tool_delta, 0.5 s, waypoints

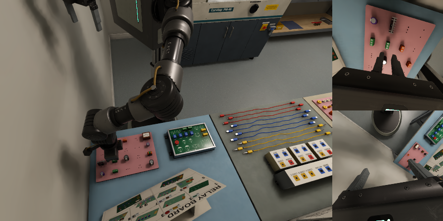R -286 300 625, 0 100 0, 88 0 -47, 110. L -199 736 282, 1 100 1, -24 0 97, 22. Camera 813, 4 80 60, 100 -5 0

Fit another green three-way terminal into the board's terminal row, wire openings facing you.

R500500500500500500500 L518495513501501500500
